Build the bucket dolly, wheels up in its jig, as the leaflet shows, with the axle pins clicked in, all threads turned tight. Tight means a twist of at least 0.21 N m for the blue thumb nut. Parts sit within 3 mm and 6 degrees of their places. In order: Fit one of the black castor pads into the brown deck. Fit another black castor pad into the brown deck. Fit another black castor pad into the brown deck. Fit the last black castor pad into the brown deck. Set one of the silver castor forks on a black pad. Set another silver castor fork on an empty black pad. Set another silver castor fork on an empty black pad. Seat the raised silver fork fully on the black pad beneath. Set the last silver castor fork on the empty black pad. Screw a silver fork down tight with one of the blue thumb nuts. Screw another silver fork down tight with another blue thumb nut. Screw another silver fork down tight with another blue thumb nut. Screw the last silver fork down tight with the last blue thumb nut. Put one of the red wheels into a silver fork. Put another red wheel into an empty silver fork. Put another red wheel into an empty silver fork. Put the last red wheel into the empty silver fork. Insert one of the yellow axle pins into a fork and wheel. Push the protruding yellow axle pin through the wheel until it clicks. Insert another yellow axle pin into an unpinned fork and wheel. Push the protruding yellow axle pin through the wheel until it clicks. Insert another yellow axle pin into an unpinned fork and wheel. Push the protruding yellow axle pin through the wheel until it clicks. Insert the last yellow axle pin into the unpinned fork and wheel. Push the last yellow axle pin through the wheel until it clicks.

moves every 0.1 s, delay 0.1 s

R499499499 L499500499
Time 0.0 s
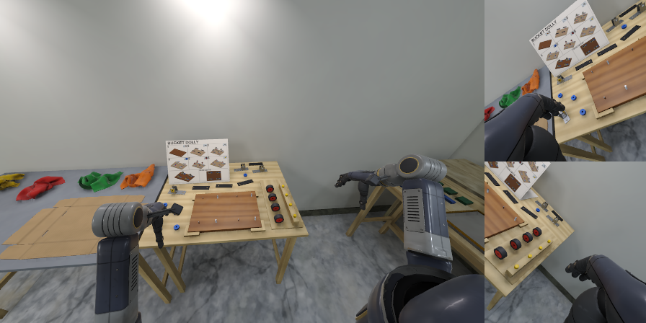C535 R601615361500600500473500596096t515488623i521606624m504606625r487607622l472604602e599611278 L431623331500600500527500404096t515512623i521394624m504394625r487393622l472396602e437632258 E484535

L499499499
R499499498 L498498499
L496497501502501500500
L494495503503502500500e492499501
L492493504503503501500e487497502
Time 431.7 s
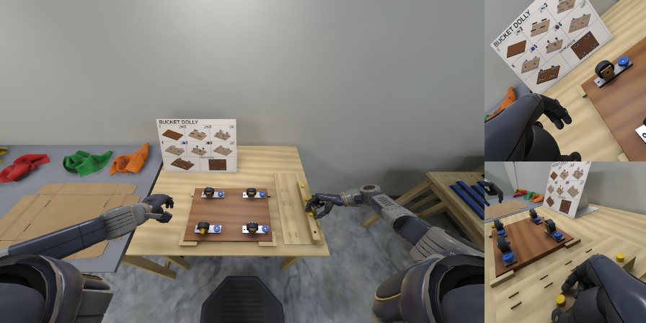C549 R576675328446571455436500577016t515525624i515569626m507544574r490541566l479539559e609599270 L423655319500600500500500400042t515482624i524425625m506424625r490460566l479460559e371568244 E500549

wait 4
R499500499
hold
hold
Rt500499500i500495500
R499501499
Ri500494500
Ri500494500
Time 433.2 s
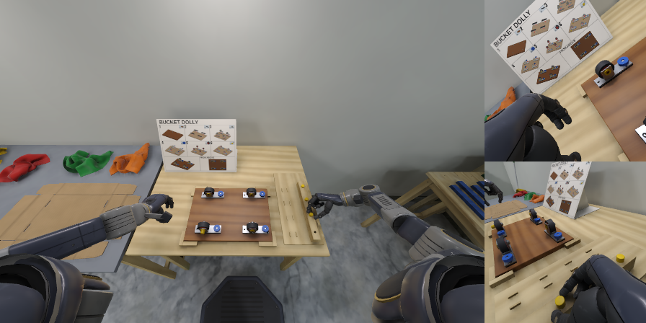C549 R576675328446571455436500577012t515523624i516558626m507544574r490541566l479539559e608599271 L423655319500600500500500400042t515482624i524425625m506424625r490460566l479460559e371568244 E500549

Rt500502500i500498499
Rt501508499i501494498m500500498r500500499l500500499
R500501497m500500497r500500497l500500497
R500495497i501494498m500500497
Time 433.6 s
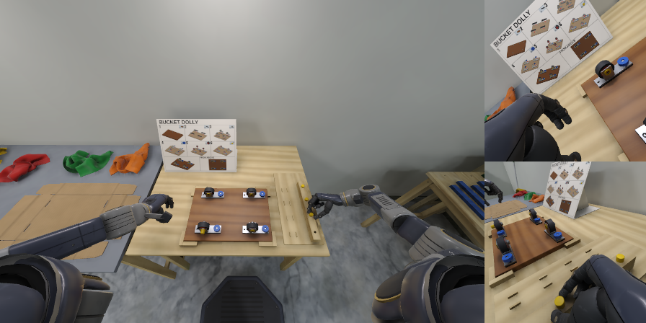C549 R576675328446571455436500577011t515524624i516557625m507544573r490541565l478539558e609599271 L423655319500600500500500400042t515482624i524425625m506424625r490460566l479460559e371568244 E500549

R499486498m500500497r500500497l501500498
R498475498t500506499i501492498m500500497r500500497l501501498e513486490
R496468499501500499500t500505499i501494498m500500497e516481489
R485473500503497495500t500505499i501495499m500500497r500501497l500501498e513481492
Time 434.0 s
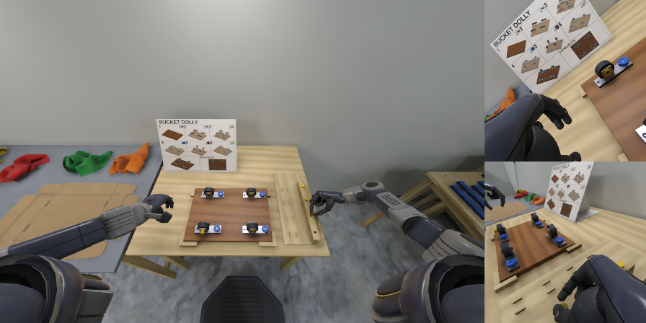C549 R575666328447572455436500577000t516533623i517549623m507544569r490541561l479540555e614593266 L423655319500600500500500400042t515482624i524425625m506424625r490460566l479460559e371568244 E500549

R475482501506493491500t499499501i499504502m499500506r500500505l500499504e509483498
R471490502508490489500t499500502i499503503e506484504
R476495501507491490500t499501502m500500505l500499504
R487498500504496495500t500504500i500499500
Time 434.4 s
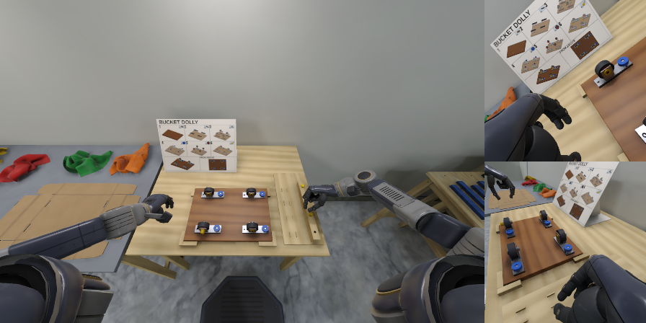C549 R565661329464583457427503568000t515534625i517552626m506544574r490540566l479539559e617587267 L423655319500600500500500400042t515482624i524425625m506424625r490460566l479460559e371568244 E500549

Rt500506500
Rt500506500
Rt500497500i499507500
R505501499499501501500t500487500i498517501
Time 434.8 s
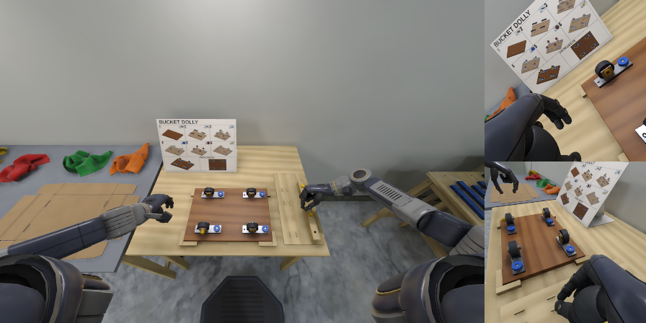C549 R564661329465583458427503568000t515538625i516553625m506543574r490540566l479539559e617586267 L422655319500600500500500400042t515482624i524425625m506424625r490460566l479460559e371568244 E500549

R511503498498502503500i498516500
R515505498497504505500
R518506497496505507500
R520507497495506508500i500501500
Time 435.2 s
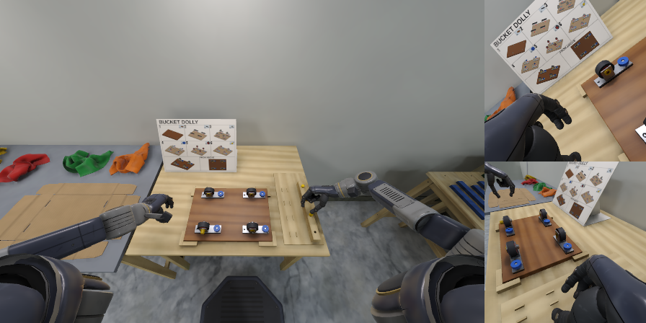C549 R570663328457579456430502572015t515526625i515568625m507544574r490540566l479539559e616590265 L423655319500600500500500400042t515482624i524425625m506424625r490460566l479460559e371568244 E500549

R520509497495506508500
R515511498496505506500
R508510498497503504500
R503505499
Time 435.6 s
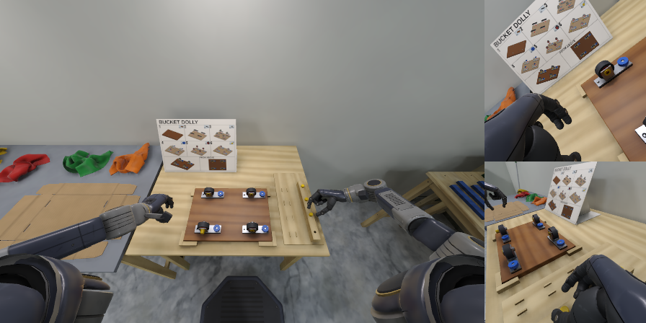C549 R576667328446571455436500577016t515525625i515568625m507543574r490540566l479539559e612595266 L422655319500600500500500400042t515482624i524425625m506424625r490460566l479460559e371568244 E500549

R501501499e500498504
R500499499500500500500
hold
R499502499
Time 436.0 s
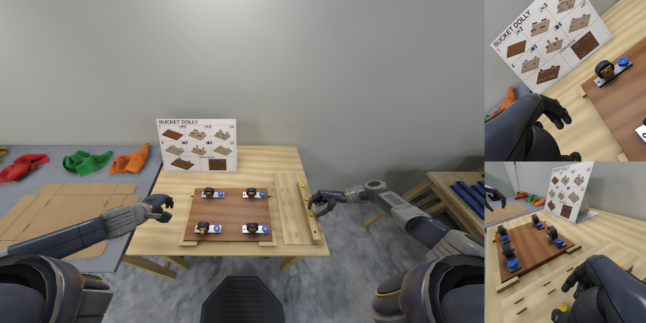C549 R577667328446571455436500577016t515525625i515568625m507543574r490540566l479539559e613595267 L423655319500600500500500400042t515482624i524425625m506424625r490460566l479460559e371568244 E500549

R499509499
R499514499500501500500
R500514499
R500512499
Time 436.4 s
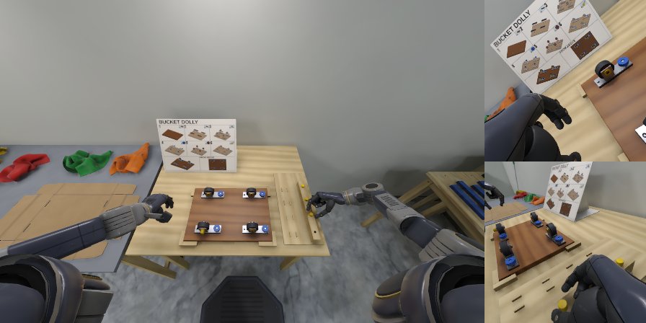C549 R576673328445570455437500577016t515525625i515568625m507543574r490540566l479539559e610598269 L423655319500600500500500400042t515482624i524425625m506424625r490460566l479460559e371568244 E500549

R500506499
hold
hold
R500500499t500506500i500495500
hold
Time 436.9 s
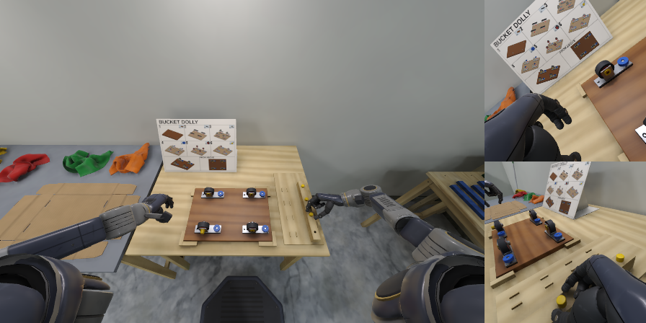C549 R577674328445571455437500577014t515526625i515567626m507543574r490540566l479539559e609599269 L423655319500600500500500400042t515482624i524425625m506424625r490460566l479460559e371568244 E500549

R500501500t500506500i500494500
Rt500506500i501494500
R500501499i501494500
Rt499506500i501494500
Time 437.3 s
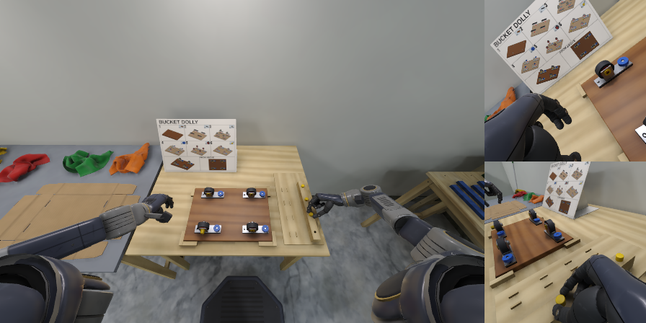C549 R577675328445571455437500577004t516532625i516560626m507543574r490540566l479539559e609599270 L423655319500600500500500400042t515482624i524425625m506424625r490460566l479460559e371568244 E500549

Rt499504498i500496498
Rt499509497i501491497m500500498r500500498l500500498
Rt500514495i502487495m500500497r500500497
Rm500500497l501500497
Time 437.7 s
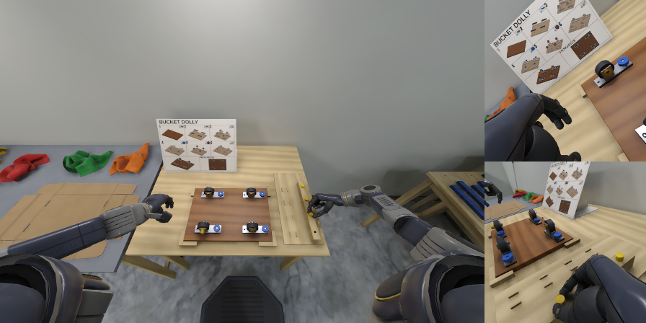C549 R577675328445571455437500577003t516533625i516559626m507544572r490541564l479539558e609599270 L423655319500600500500500400042t515482624i524425625m506424625r490460566l479460559e371568244 E500549

R499499499t500514495i502487495m500500497r500500497
R500493499m500500497r500500497l501501498
R500485499t500512496i502489496m500500497l500501498
R498475499t500508498i501493498m500500497r500500497l500500498e512486492
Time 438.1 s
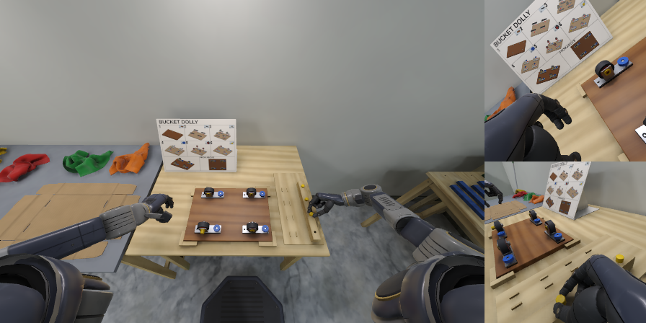C549 R577672328445571455437500577002t516534624i516559625m507544569r491540561l479540555e610598268 L423655319500600500500500400042t515482624i524425625m506424625r490460566l479460559e371568244 E500549

R495469499501499500500t500506499i501494499m500500497l500500498e514481491
R485473500503496495500m500500497r499501498l500501498
R475482501506492491500i501493498l500501499
R471490501508490489500
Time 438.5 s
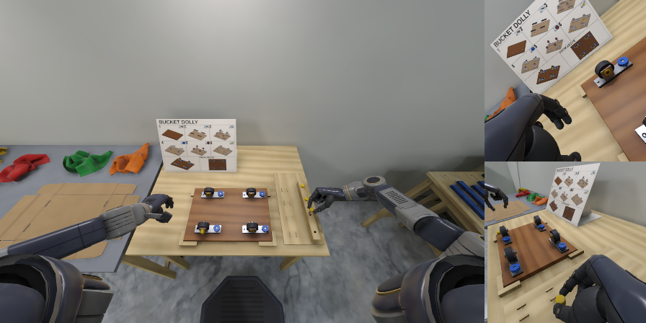C549 R570661328453577456432501573003t515533625i516559626m507544565r490541558l479541553e616590265 L422655319500600500500500400042t515482624i524425625m506424625r490460566l479460559e370568244 E500549

R472495501509490488500m500500501r500501500
R473498501509490488500e503484509
R475499501510490489500e501485514
R476500500510490489500
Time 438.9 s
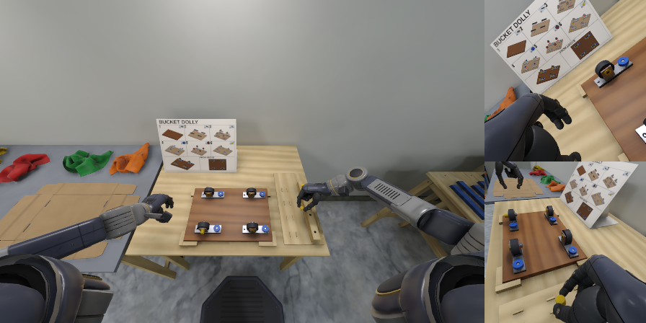C549 R560661329475589461422505562003t515533625i516559626m507544566r490542558l479541553e617583269 L423655319500600500500500400042t515482624i524425625m506424625r490460566l479460559e371568244 E500549

R477501500510490489500
R477502500511490489500
R478502499511490490500
R479502499512490490500e495485519
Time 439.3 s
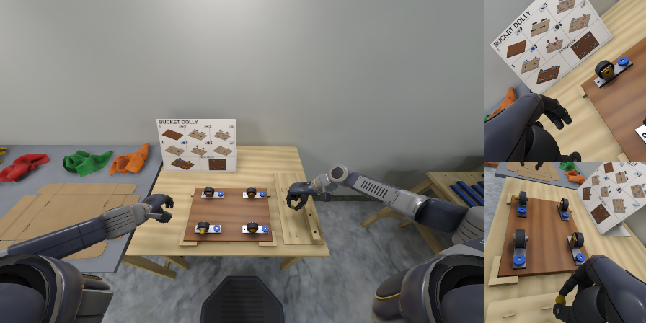C549 R550662330495596474414510550003t515533625i516559626m507544566r490542558l479541553e616578275 L423655319500600500500500400042t515482624i524425625m506424625r490460566l479460559e371568244 E500549

R479503499512490491500e493482522
R479503499512490491500e491482523
R480503499512490491500
R480503499513490492500
